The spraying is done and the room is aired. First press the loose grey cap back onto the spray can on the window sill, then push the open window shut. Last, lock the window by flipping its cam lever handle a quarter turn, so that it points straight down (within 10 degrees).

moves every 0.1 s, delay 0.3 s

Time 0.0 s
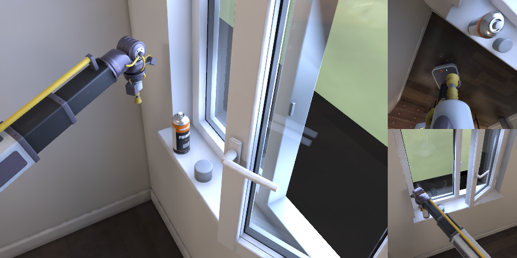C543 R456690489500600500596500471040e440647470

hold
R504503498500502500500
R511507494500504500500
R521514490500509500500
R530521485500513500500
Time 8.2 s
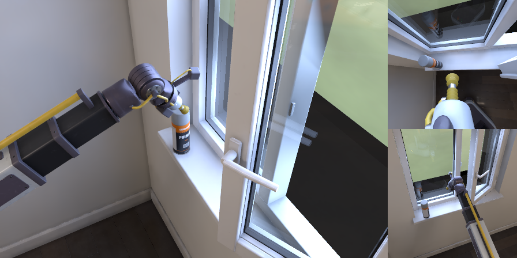C543 R496660440545577545562509422040e454632411

R506469448512496486500
R508470448513496485500
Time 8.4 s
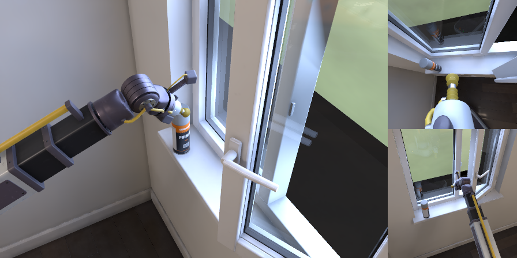C543 R497654430550569553566509425040e451631399

R510471449513496485500
R514472451513496485500
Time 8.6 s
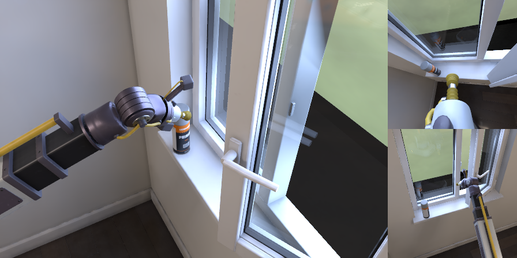C543 R497648420555559559568509428040e450630388

R518472453513496484500
R524475456514496484500
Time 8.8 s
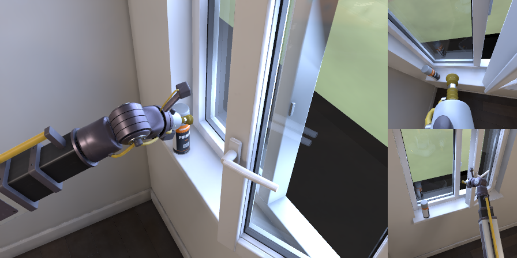C543 R499642410558548566571508430040e449629376

R528477461514496484500
R534481468513496485500
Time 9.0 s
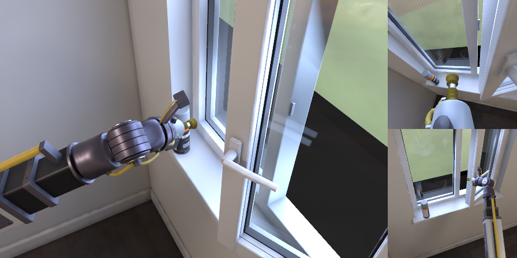C543 R502636400561536571574506433040e449629366

R537484477511497487500
R535490492508498491500
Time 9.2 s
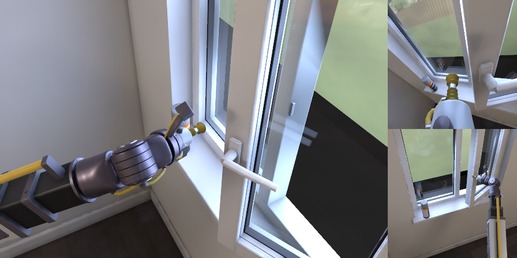C543 R506631392562522575577504436040e452630357

R528495507505499494500
R524498519503502497500
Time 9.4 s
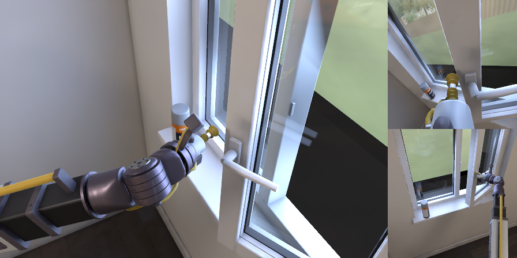C543 R513628385561509578579502438040e458632349

R522500525501506499500
R525500531500510500500
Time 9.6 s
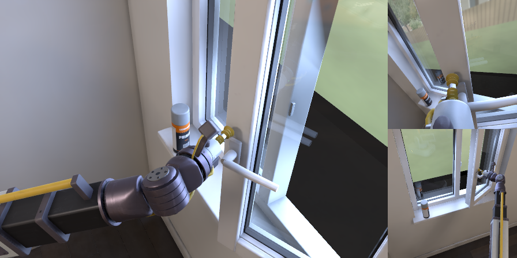C543 R520626384561502579579500439040e466633347

R531500535500513500500
R536500537500514500500
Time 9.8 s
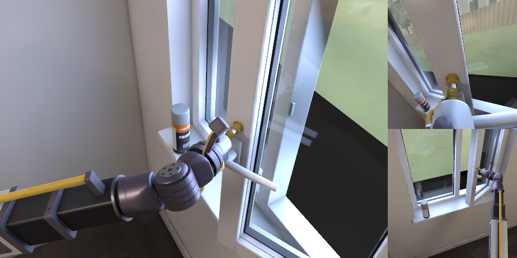C543 R525626388562500578578500438040e470634349

R537500535500515500500
R537500532500514500500
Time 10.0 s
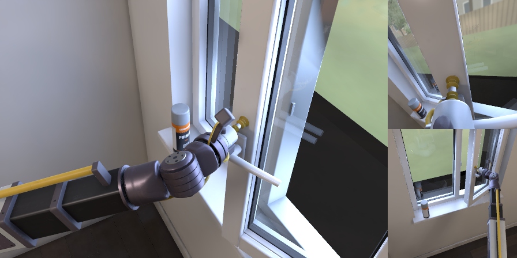C543 R529626394568500573573500432040e472634355

R536500529500514500500
R531500523500511500500
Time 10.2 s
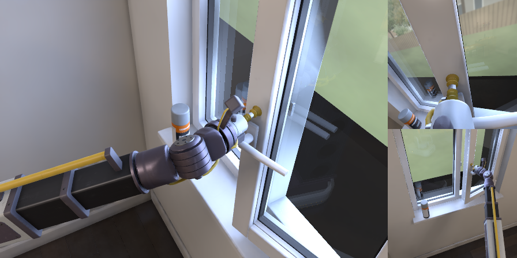C543 R537626401575500567567500425040e476634364

R525500517500509500500
R518500511500506500500
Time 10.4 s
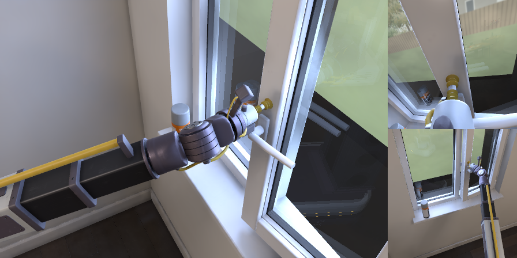C543 R544626407581499559559500419040e480634373

R512500507500505500500
R508500504
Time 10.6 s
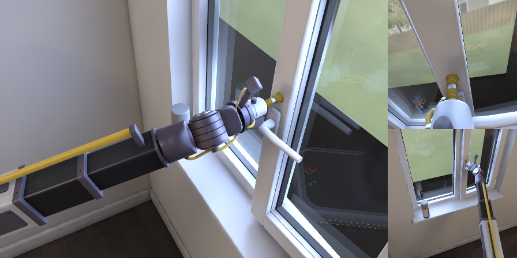C543 R550626411585499553553500415040e485634380

R507500504500502501500
R507500504
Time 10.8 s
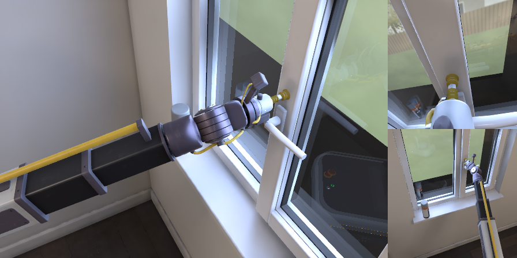C543 R553626413587499549549500413040e488633384

R507500504500501500500
R507500504
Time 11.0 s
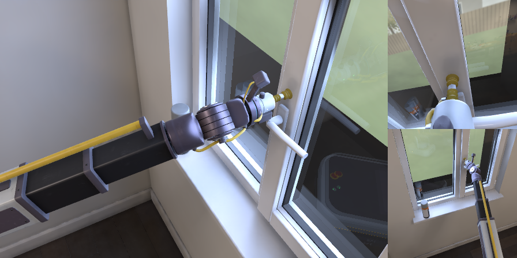C543 R555626414588499548548500412040e489633385

R507500504
R506500503
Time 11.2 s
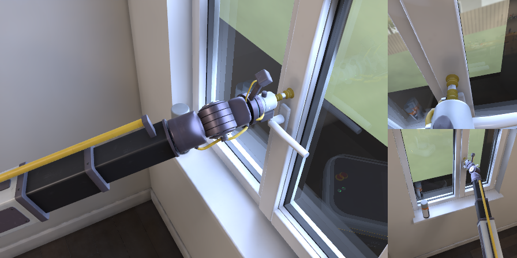C543 R556626415588500547547500412040e490633386

hold
hold
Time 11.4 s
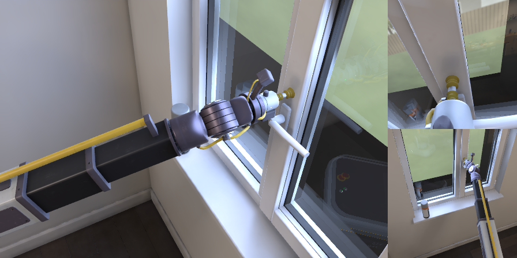C543 R557626415588500547547500412040e491633387

R497500496
R492501490
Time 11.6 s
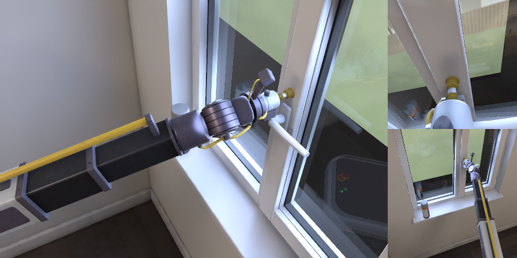C543 R557626415588500547547500412040e492633387

R496502479
R506503469
R518504458
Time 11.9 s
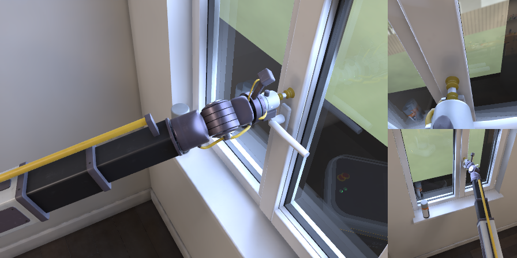C543 R557626415588500547547500412040e491633387

R524508453
R524516455
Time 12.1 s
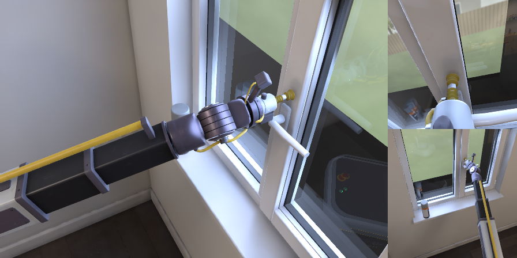C543 R555626412588500547547500412040e489634384

R520525465
R513530479
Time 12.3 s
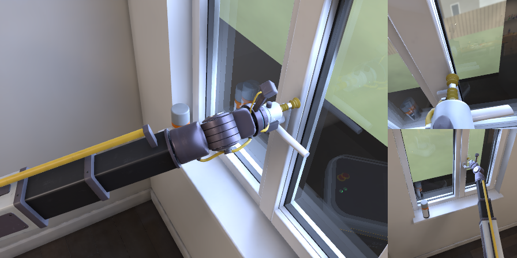C543 R558627404588500547547500412040e492634377

R507532492
R504530501
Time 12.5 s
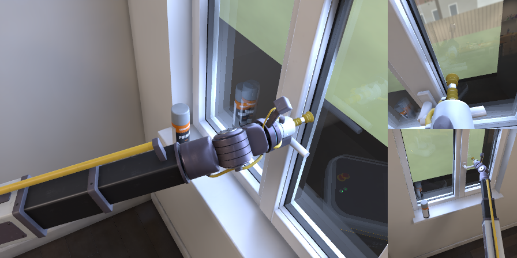C543 R563629395588500547547500412040e497636369

R503528505
R503535509
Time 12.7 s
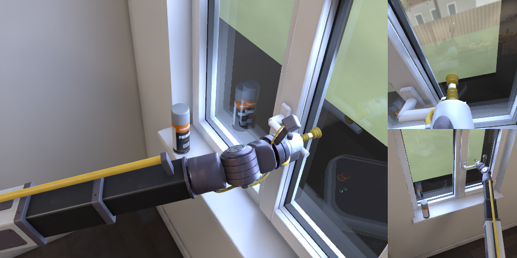C543 R566635390588500547547500412040e500641365

R501539513
R495538516
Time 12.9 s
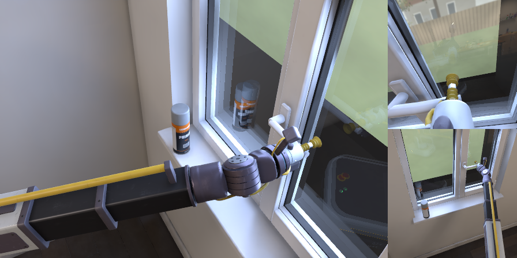C543 R567640389588499547547500412040e500646365

R492536520
R490534525
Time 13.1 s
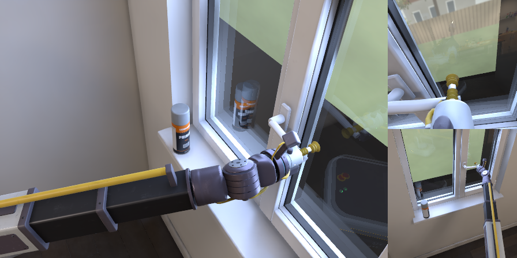C543 R568645390588501547547500412040e501649365

R487530529
R484527532
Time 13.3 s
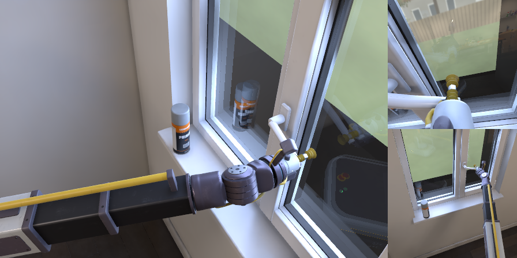C543 R567650391588501547547500412040e500654366

R482523535
R480518538
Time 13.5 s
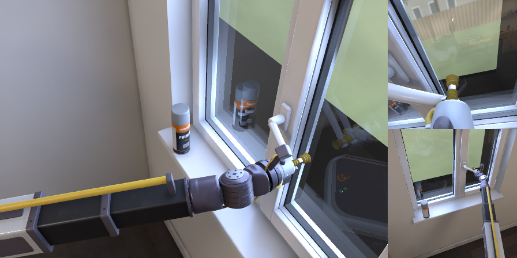C543 R566656393588501547547500412040e499659368

R480514540500501499500
R481509537
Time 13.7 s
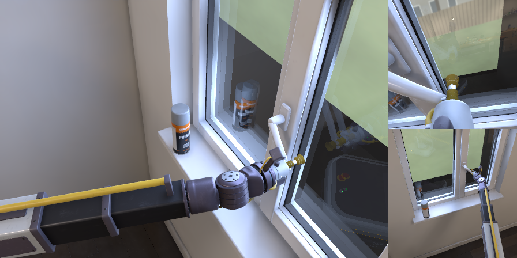C543 R564661397588501547547500412040e496663371

R483504533
R485500528
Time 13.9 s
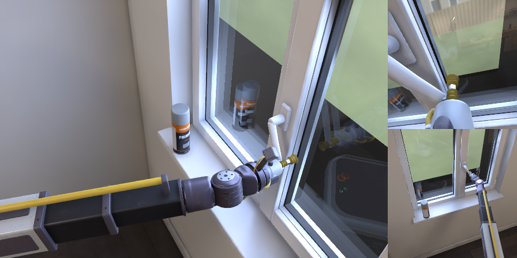C543 R561665401588501548548500412040e494667375

R487499525
R489498520
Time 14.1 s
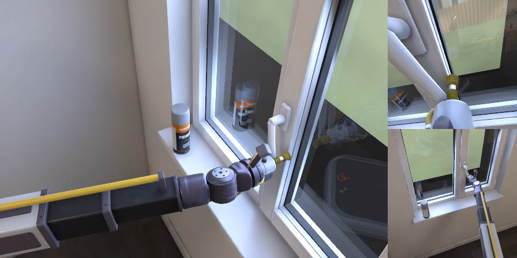C543 R559667406588500548548500412040e491669379

hold
hold
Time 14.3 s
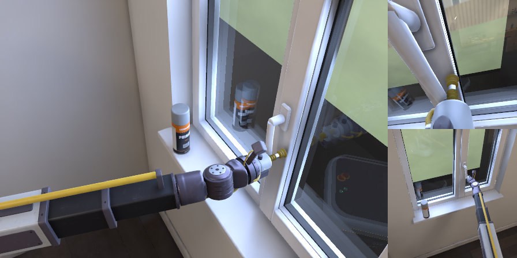C543 R557668409588500548548500412040e490669382

R495497506
R496497498
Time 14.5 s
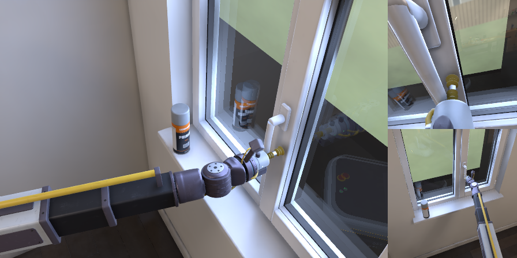C543 R557668411588499548548500412040e489670383

R494498488
R489499479
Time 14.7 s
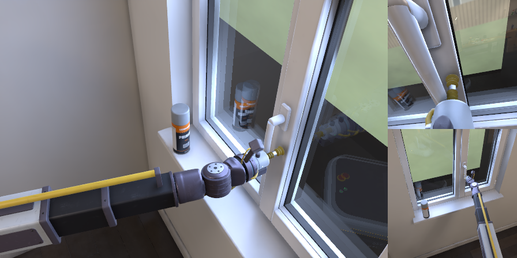C543 R557668411588499548548500412040e489670383

R477500470
R466500465
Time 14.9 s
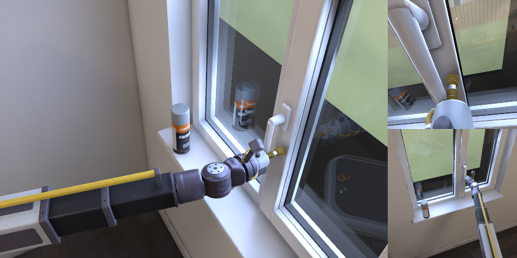C543 R556667411587499549549500413040e489670382

R460500465
R461499470
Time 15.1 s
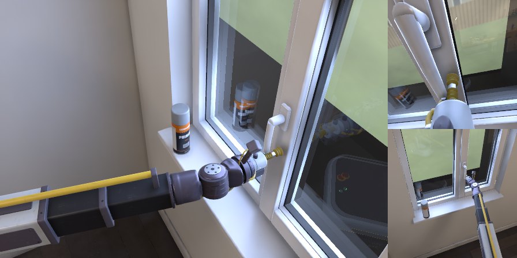C543 R554667408588500548548500412040e487669380

R470500478
R479500487
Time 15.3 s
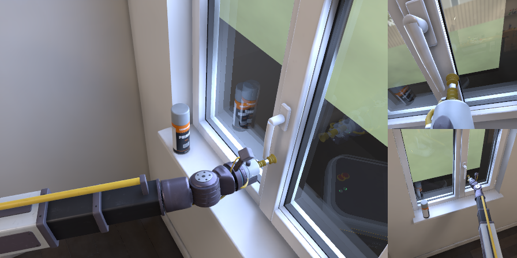C543 R548667401588500547547500412040e481669374

R490500495
hold
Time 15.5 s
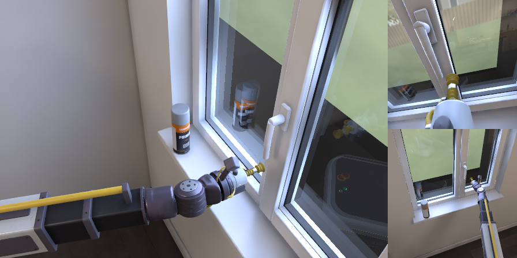C543 R540667395588500547547500412040e473669369

hold
hold
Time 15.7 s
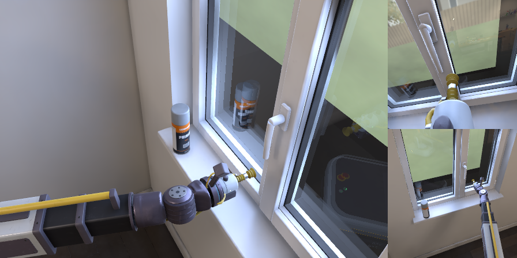C543 R535667392588500547547500412040e468669366

hold
hold
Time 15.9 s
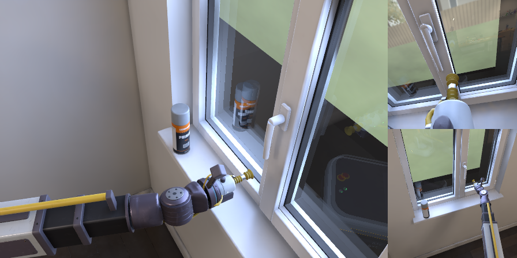C543 R535667391588500547547500412040e467669366

R499500502
hold
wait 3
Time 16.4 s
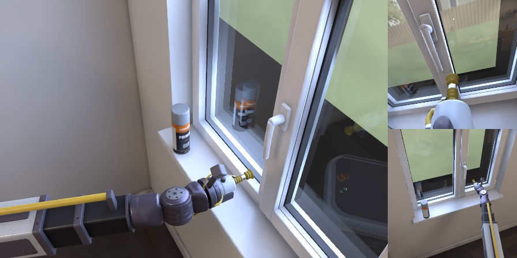C543 R535667391588500547547500412040e467669366

hold
hold
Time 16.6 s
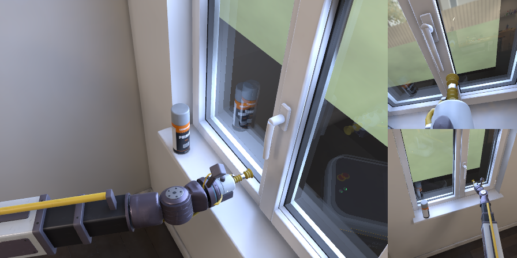C543 R534667392588500547547500412040e467669366

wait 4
R500499501
hold
R500500500
hold
hold
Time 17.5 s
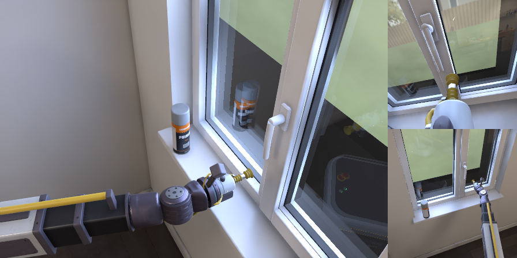C543 R534667392588500547547500412040e467669366

hold
hold
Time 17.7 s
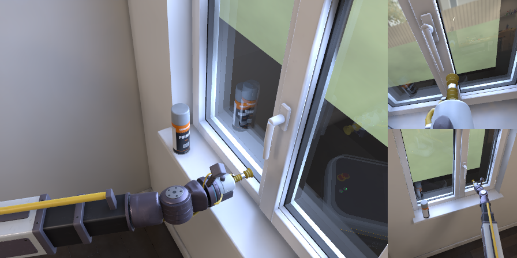C543 R534667392588500547547500412040e467669366

done
